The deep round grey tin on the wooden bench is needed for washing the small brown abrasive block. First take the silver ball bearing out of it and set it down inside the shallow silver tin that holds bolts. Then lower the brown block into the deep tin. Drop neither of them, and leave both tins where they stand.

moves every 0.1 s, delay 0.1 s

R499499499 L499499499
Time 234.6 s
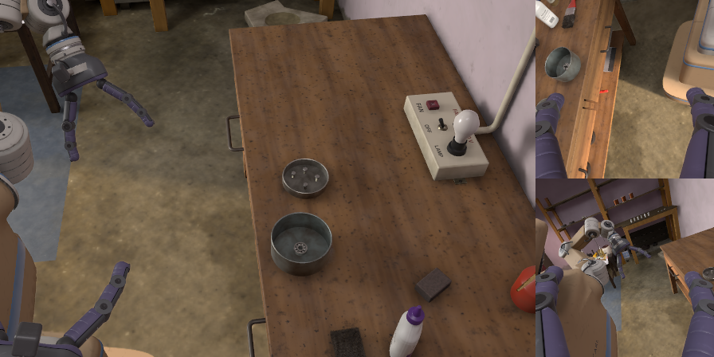C550 R443619324490507599592538507126t500426646i500574647e440653215 L430670420540573445408530473126t500575646i500426647e345637450

hold
L501498499500502498500
L505498499500505495500
L510498499500509492500e512509513
L514497499500513489500e517512518
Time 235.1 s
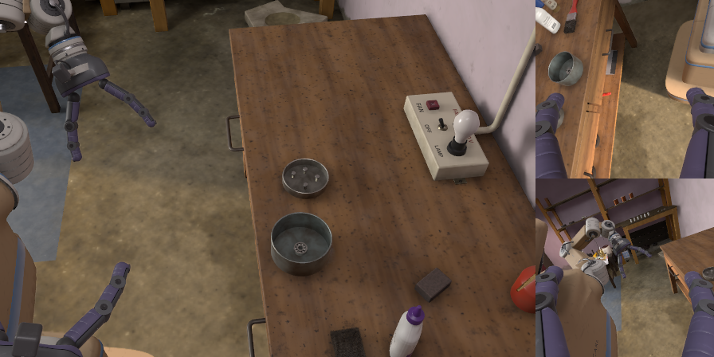C550 R443619323490507599592538507126t500426646i500574647e440653215 L431670420540571443409534478126t500575646i500426647e346638451

L518497498500516485500e521516520
L521497496500519482500e525518521
L525498495501521479500e531521523
L530498492502524476500e539520524
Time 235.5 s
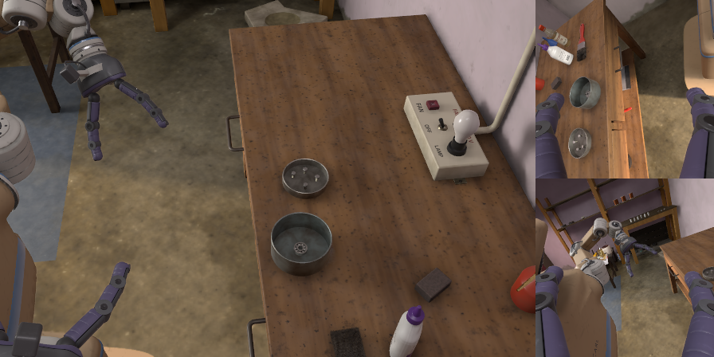C550 R443619324490507599592538507126t500426646i500574647e440653215 L439669419540562433415553499126t500575646i500426647e354644459

L534499489503526473500e545519523
L536500486505527472500e551515520
L538500482507528470500e556511517
L540501477508530468500e563508513
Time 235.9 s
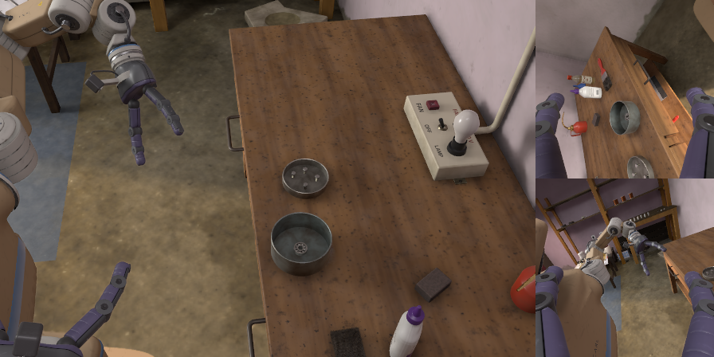C550 R443619324490507599592538506126t500426646i500574647e440653215 L454669414533552421446579529126t500575646i500426647e371651468

L540502473510530466500e564504506
L540503470513531465500e565494501
L540505467516532464500e566487494
L538506466518532464500e564481488
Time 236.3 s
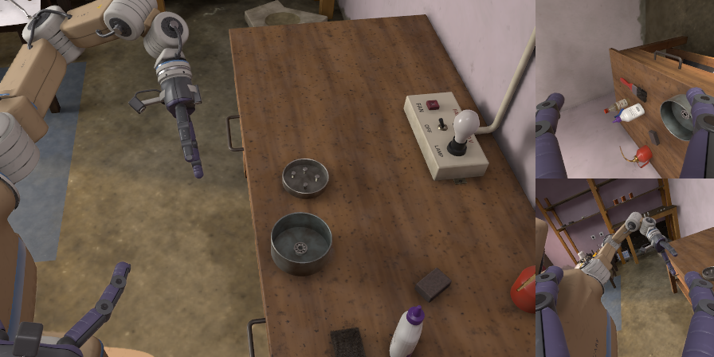C550 R443619324490507599592538506126t500426646i500574647e440653215 L470671403520551416505585553126t500575646i500426647e397652471

L537505467520533463500e561473481
L535505470523533464500e555464476
L534505474525534464500e550461470
L531503481526533466500e540458466
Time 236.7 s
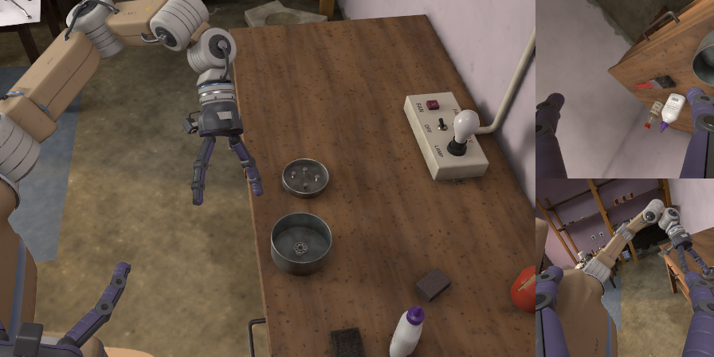C550 R443619324490507599592538507126t500426646i500574647e440653215 L485674390511566426568549554126t500575646i500426647e423642464

L530500488528533467500e533458463
L529496494529532469500e526457460
L529492499530530472500e519458459
L528486504530528474500e513459458
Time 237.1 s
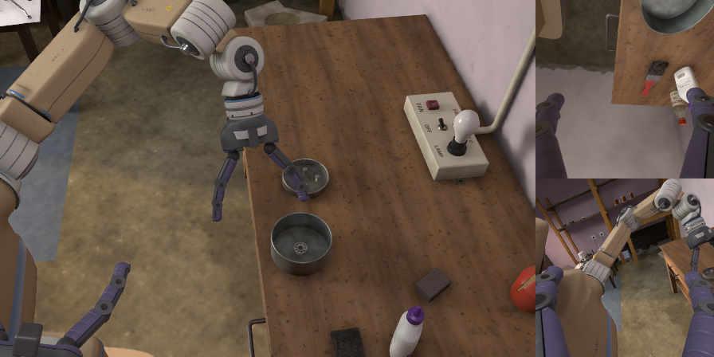C550 R443619324490507599592538507126t500426646i500574647e440653215 L500675387517587453598490517126t500575646i500426647e438620445

L525482508530526477500e507464460
L523478511529524480500e503468461
L519476512527520484500e500473465
L516475511524517486500e498476469
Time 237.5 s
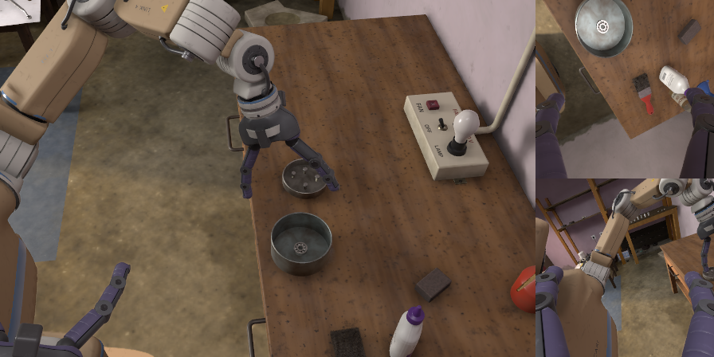C550 R443619323490507599592538507126t500426646i500574647e440653215 L510667391531593481590465474126t500575646i500426647e439607430

L513477510520514489500
L510480509516511492500
L506484507512507494500
L503490504508504496500
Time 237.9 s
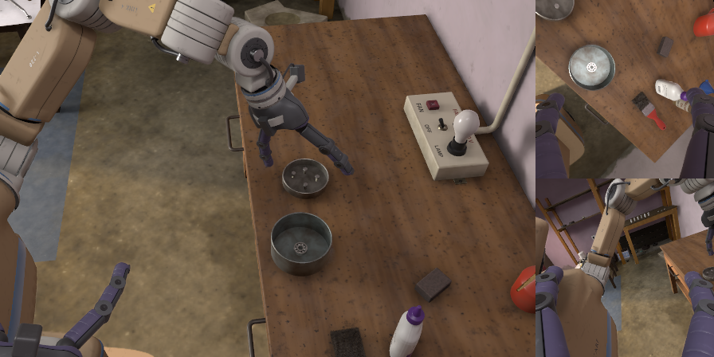C550 R443619323490507599592538507126t500426646i500574647e440653215 L515660395540592496580463452126t500575646i500426647e437601423

hold
L499498500
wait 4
L498498500
hold
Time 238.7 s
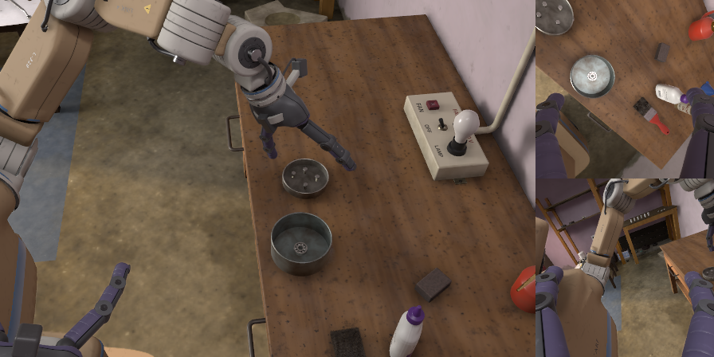C550 R443619323490507599592538507126t500426646i500574647e440653215 L516658396542591499578463449126t500575646i500426647e437600421

L498498500
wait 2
L499506500499498501500t500491500i500510500
L499514500498496502500t500488500i500512500
L499520500496492504500t500489500i500511500
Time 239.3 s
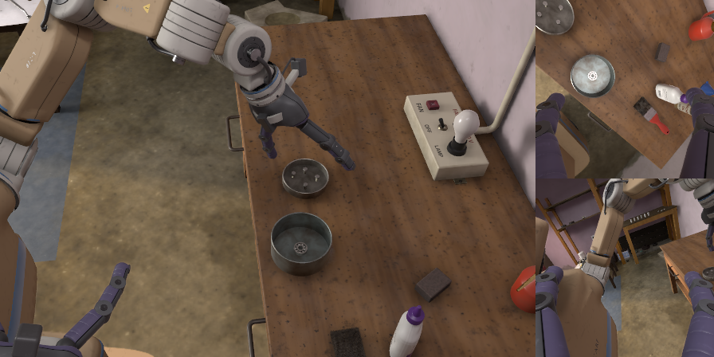C550 R443619323490507599592538507126t500426646i500574647e440653215 L515660396541591499579464451120t500569647i500432647e438601422

L500522500495489506500t500492500i500511500
L500524500494487507500t500494500i500511500
L500525500494486507500t500495500i500511500
L499525500495486506500t500494500i500511500
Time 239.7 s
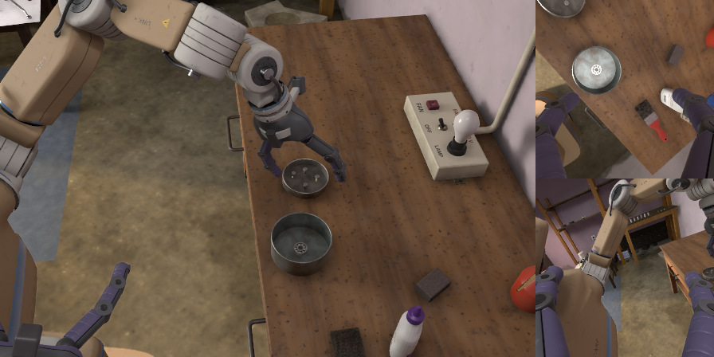C550 R443619323490507599592538507126t500426646i500574647e440653215 L516668396535594499587467463097t500558647i500445647e441604421

L499525500495486507500t500493500i500511500
L500524500495486507500t500492500i500511500
L500524500496487507500t500492500i500511500
L499524500496487506500t500492500i500512500
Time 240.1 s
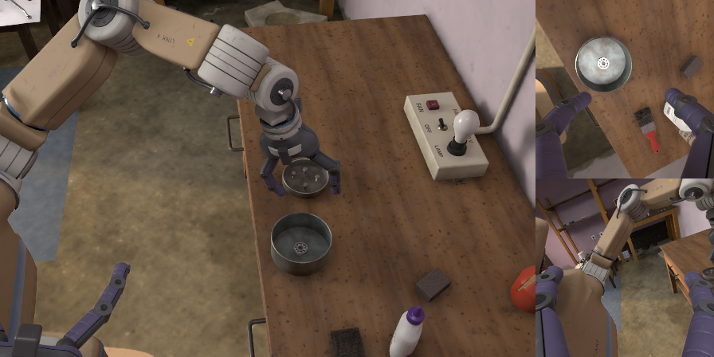C550 R443619323490507599592538507126t500426646i500574647e440653215 L516680396525597498596475487073t500549646i500459647e448611420

L499524500496486506500t500492500i500512500
L500523500497486507500t500493500i500512500
L500524500497486507500t500489500i500506500
L499524499498486507500t500488500i500505500
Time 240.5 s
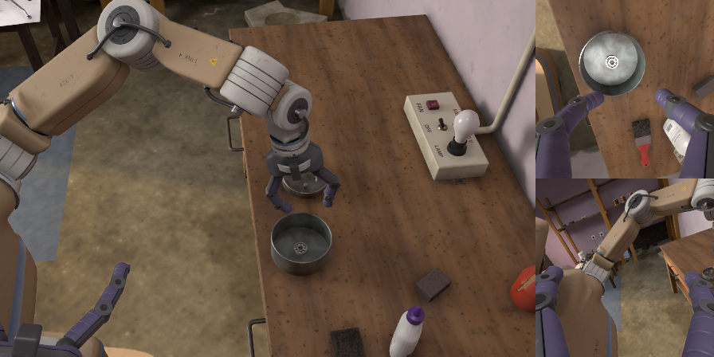C550 R443619323490507599592538507126t500426646i500574647e440653215 L516691396515599497599485507049t500539647i500473647e454618417

L499524500498486507500t500487500
L500524500498486507500t500494498i500511497
L500525500498487506500t500496500i500501500
L499527500499489505500t500498500i500498500
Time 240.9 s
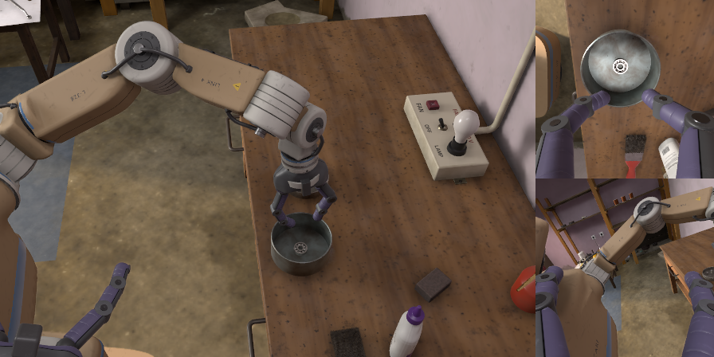C550 R443619323490507599592538507126t500426646i500574647e440653215 L516701396506600496596496527029t500526646i500480646e459625412

L498527500500492504500
L498523500
L499516500500499500500
L498509501
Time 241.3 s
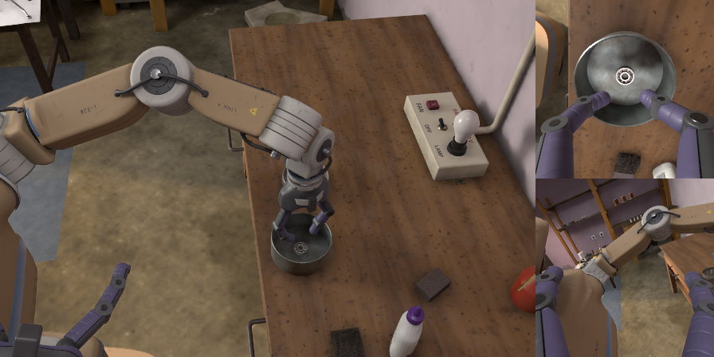C550 R443619323490507599592538507126t500426646i500574647e440653215 L516711396501600496593500536031t500524646i500477646e461631410

hold
hold
hold
L499503500
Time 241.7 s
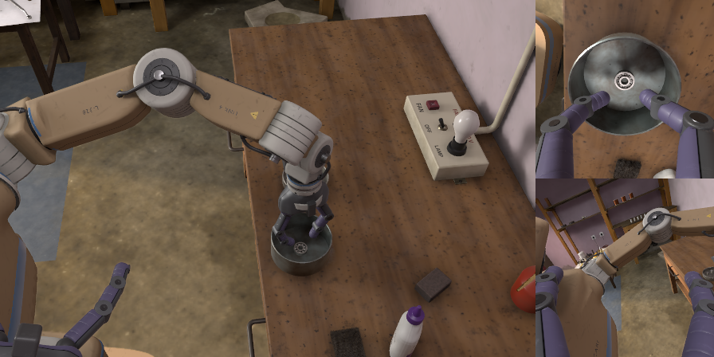C550 R443619323490507599592538507126t500426646i500574647e440653215 L516714396502600496593500536031t500524646i500476647e462632412

L498512501
L498519502
L498521501
L498517500
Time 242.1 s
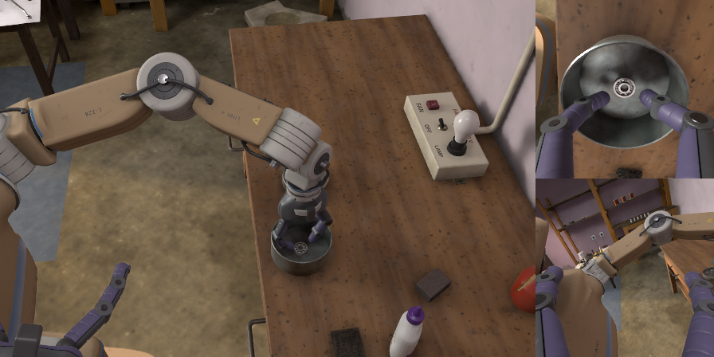C550 R443619323490507599592538507126t500426646i500574647e440653215 L516720396502600496593500536031t500524646i500476647e462636412

L498509500
L498503501
hold
hold
hold
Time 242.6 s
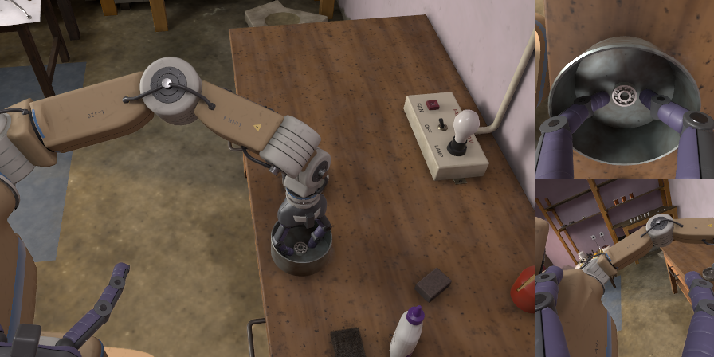C550 R443619323490507599592538507126t500426646i500574647e440653215 L516723396502600496593500536031t500524646i500476646e463638413

Lt500495500i500504500
hold
Lt500495500i500504500
L498501500t500495500i500504500
Lt500495500i500504500
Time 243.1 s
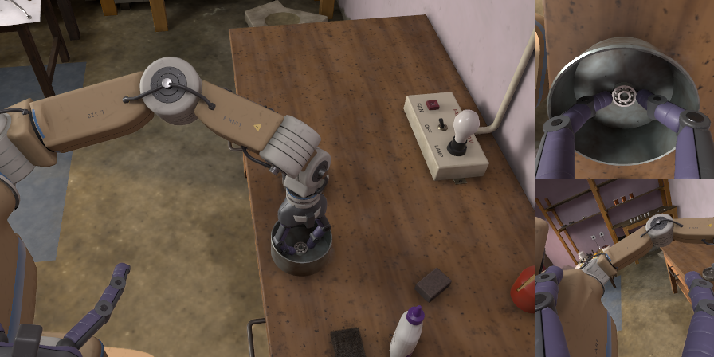C550 R443619323490507599592538507126t500426646i500574647e440653215 L516723396502600496593499536023t500519646i500480646e463638413

Lt500499500i500500501
Lt500497499i500505499
Lt500495497i500508497
L498502500t500494498
Lt500494498i500508498
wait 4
L498497500
L498491500
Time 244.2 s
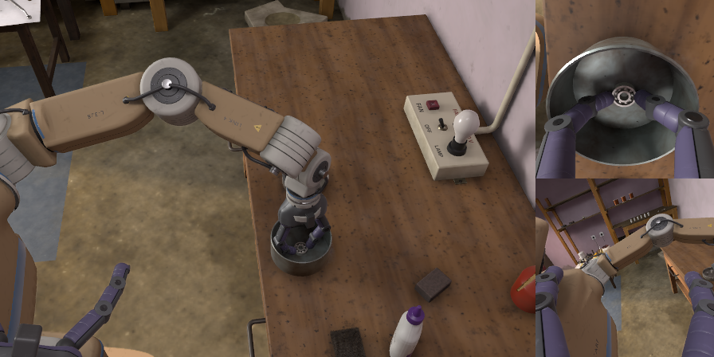C550 R443619323490507599592538507126t500426646i500574647e440653215 L516723396502600496593500536020t500518645i500481646e463638413

L498480501499499499500
L498469503499496499500
L500465512499493498500
L502469526499492498500
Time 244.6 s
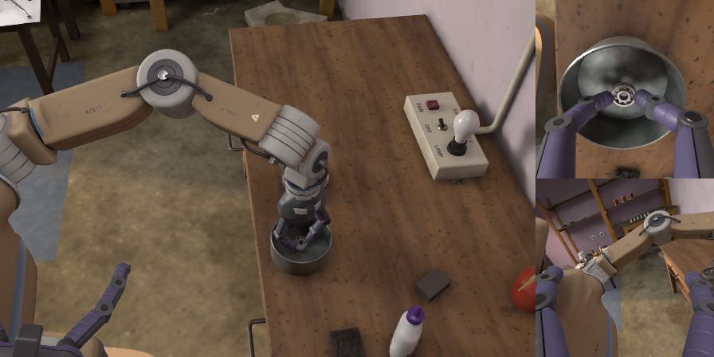C550 R443619323490507599592538507126t500426646i500574647e440653215 L516714397503600495592499539020t500518646i500481646e461632415

L503478539499491498500
L504488548499490498500
L505496550498489498500
L505501550499490497500
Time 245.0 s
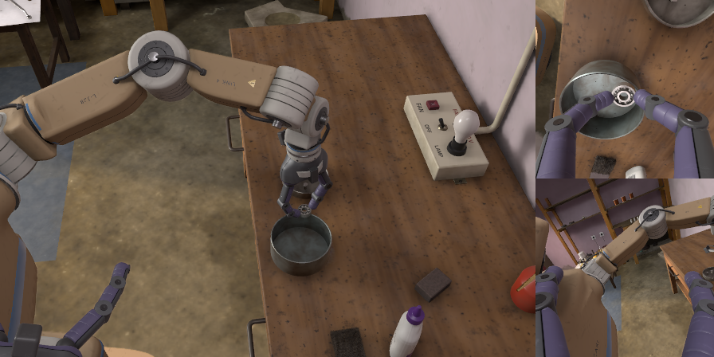C550 R443619323490507599592538507126t500426646i500574647e440653215 L518707411506600494587497549020t500518646i500481646e459630420

L504502549499490497500
L504502547499491497500
L503501538499493498500
L502500526500496498500
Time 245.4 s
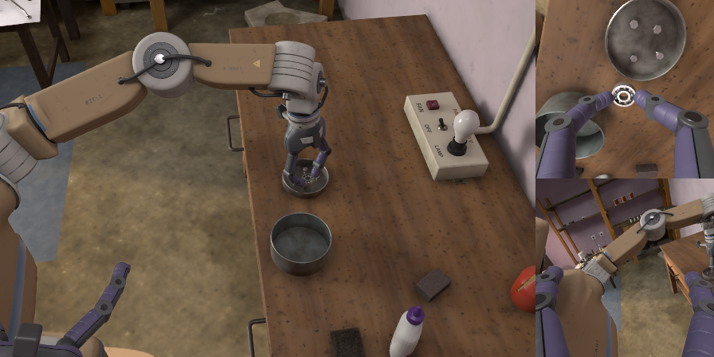C550 R443619323490507599592538507126t500426646i500574647e440653215 L521708431511599492579496561020t500518646i500481646e458634424

L500499514500498499500e501505500
L498499506500499499500e500502502
Le500501501
hold
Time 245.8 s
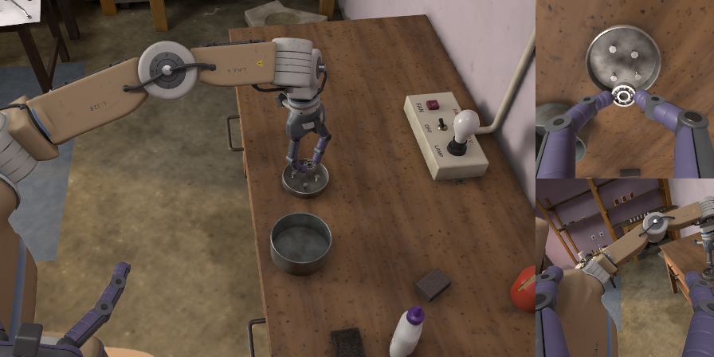C550 R443619324490507599592538507126t500426646i500574647e440653215 L522708439513599492576496564020t500518646i500481646e459636425

L498498498
hold
L496503502
L494511508
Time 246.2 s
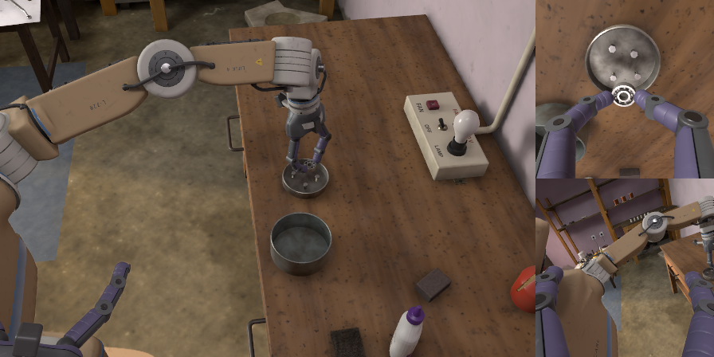C550 R443619323490507599592538507126t500426646i500574647e440653215 L522708439513599492576495564020t500518646i500481646e459636425

L493517509
L495518505t500495499i500509497
L496517501
L498514499501500500500
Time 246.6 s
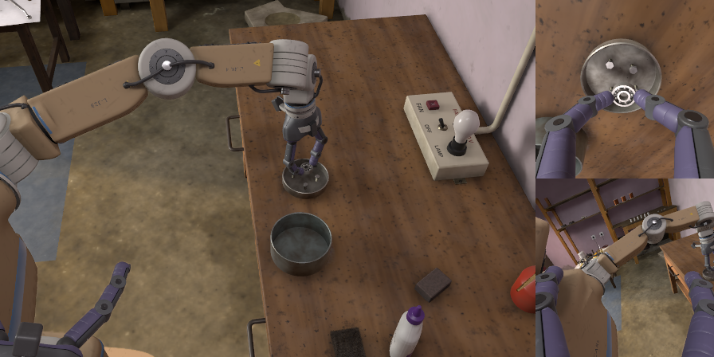C550 R443619324490507599592538507126t500426646i500574647e440653215 L521715442513599492576496564020t500518646i500481646e458639428

L498512499
L498512499
L498508500
L498503499
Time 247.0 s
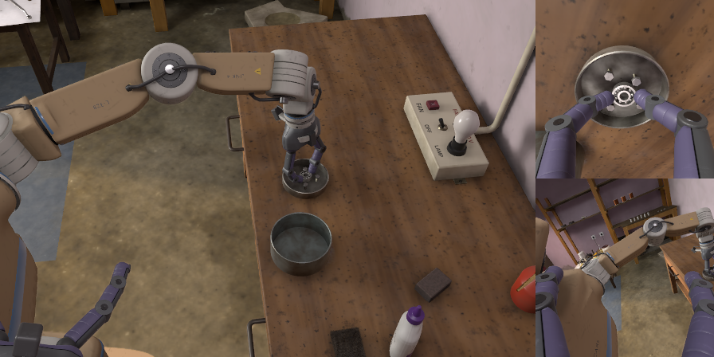C550 R443619323490507599592538507126t500426646i500574647e440653215 L521722442512599493576495564020t500518646i500481646e458643429

hold
hold
hold
hold
